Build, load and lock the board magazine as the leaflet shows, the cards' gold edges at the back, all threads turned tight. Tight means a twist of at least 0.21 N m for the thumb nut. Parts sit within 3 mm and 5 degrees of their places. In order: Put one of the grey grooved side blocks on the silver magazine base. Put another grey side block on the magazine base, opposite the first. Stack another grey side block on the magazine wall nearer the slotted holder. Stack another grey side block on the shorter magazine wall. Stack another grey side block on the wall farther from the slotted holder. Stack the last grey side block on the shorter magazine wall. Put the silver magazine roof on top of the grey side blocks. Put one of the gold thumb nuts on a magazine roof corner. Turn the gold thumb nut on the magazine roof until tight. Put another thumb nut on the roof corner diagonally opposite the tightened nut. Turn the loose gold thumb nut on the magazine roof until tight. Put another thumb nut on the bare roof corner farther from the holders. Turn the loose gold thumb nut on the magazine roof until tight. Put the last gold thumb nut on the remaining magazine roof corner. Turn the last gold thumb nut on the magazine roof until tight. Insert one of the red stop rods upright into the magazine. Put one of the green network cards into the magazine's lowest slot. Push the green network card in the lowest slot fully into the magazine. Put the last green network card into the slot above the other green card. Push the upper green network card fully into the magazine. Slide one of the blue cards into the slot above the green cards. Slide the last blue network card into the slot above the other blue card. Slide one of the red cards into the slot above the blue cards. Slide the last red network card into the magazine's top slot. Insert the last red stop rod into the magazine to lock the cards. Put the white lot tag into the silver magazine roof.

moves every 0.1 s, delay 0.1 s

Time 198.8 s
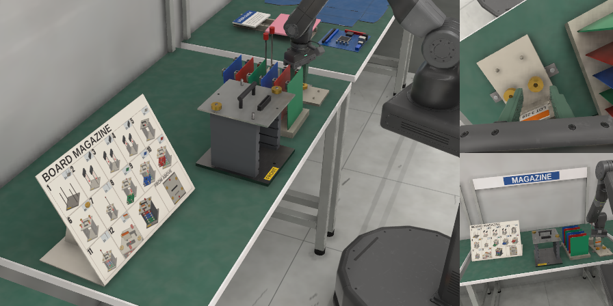C533 R559763750500600500427500431042e585620720

hold
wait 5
R500500500
R500500500500499500500
hold
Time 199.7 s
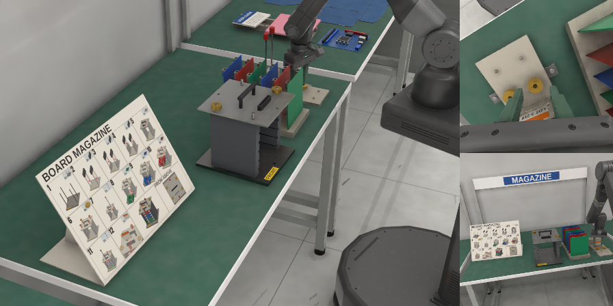C533 R559763750500600500427500431042e585621721

R501499499
R501500499
R502508500500501501500
R503516501
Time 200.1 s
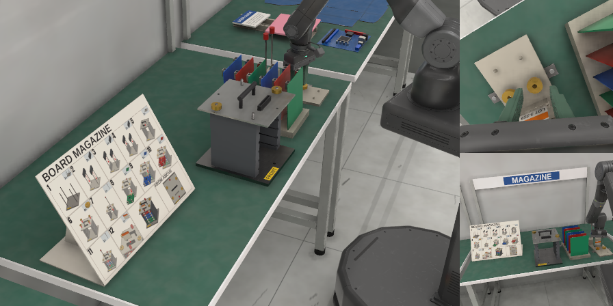C533 R559764750500600500428500431042e584621720

R503519501
R501517500
R501510499
hold
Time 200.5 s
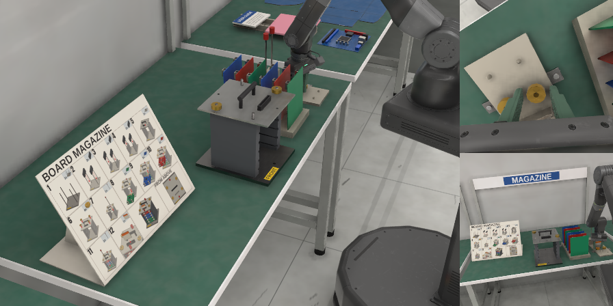C533 R559772750500600500427500431042e580626723

R501499500
R501499500500500500481
hold
hold
hold
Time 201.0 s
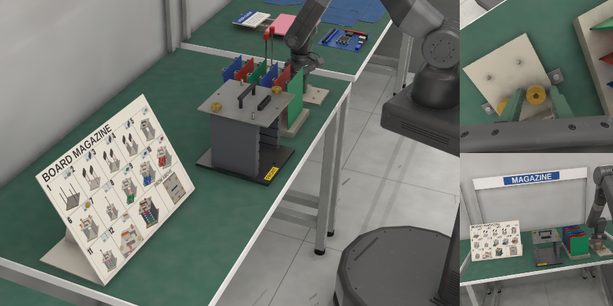C533 R559772750500600500427500431042e580627723

hold
hold
R501499500500500500495
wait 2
R500493500
R501487500
R501482499
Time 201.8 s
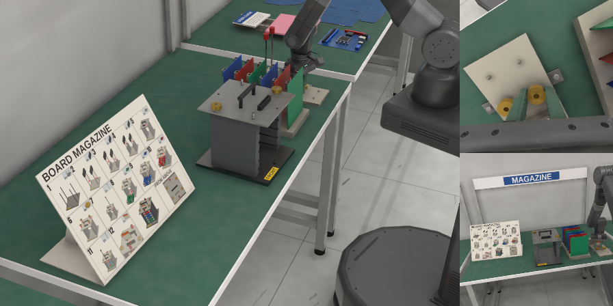C533 R559771750500600500427500431027e580626723

R500476499
R500465497500498500500
R500454495500494500500
R499445490500488500500
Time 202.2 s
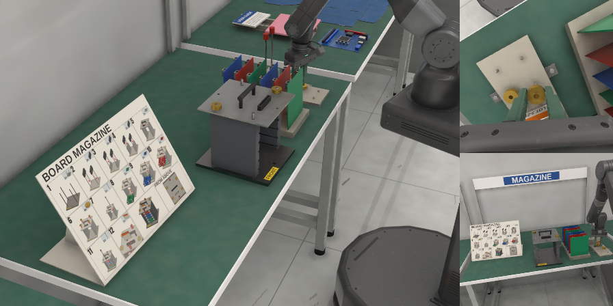C533 R559760750500600500428500430027e587618719

R496442484500482500500
R494444476500473500500
R491449469500464500500
R489458462500456500500
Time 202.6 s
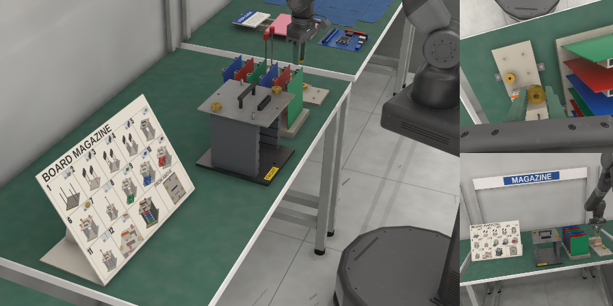C533 R557735743499600500451500413027e603603708

R487467457500450500500
R486476454500447500500
R486482454500446500500
R486486454500446500500
